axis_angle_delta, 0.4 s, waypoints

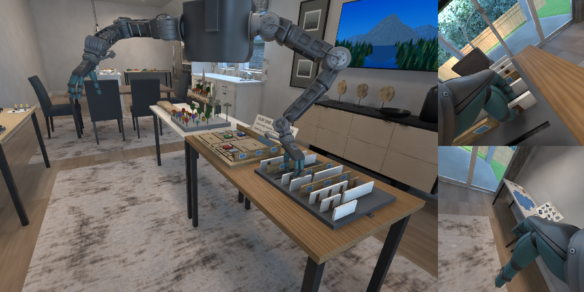R 391 -471 1207, 0 0 -100, 100 -1 0, 96, tips 15 -12 123, 21 106 124, 4 106 125, -13 107 122. L 252 417 887, 5 4 -100, -74 -67 -6, 24, tips 15 -27 124, 23 -66 125, 7 -67 125, -10 -40 66. Base. Camera 1198 328 1366, -90 -24 -37, -26 97 2

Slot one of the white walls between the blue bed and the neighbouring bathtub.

right position: 0.0 0.0 0.0
left position: 0.0 0.0 -0.7; rotation: 0.28 -0.80 0.53 0.1; gripper: 1.1; thumb: 0.0 -0.6 0.0; index: 0.0 0.8 0.0; middle: 0.0 0.8 0.0; ring: 0.0 0.0 -0.1
base: 0.0 0.0 0.0
